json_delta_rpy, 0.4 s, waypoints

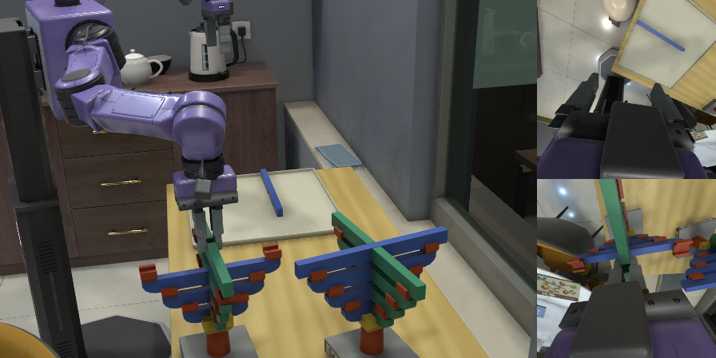R 107 -836 248, 0 0 -100, 99 -15 0, 15. L 421 -54 402, 0 0 -100, 0 -100 0, 94. Base. Camera -190 -1789 772, 36 85 -39, 91 -41 -4

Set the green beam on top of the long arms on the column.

{"right": {"position": {"x": 0.2, "y": -0.7, "z": -15.2}, "grip": 0.00}, "left": {"position": {"x": 0.0, "y": 0.1, "z": 0.0}}}
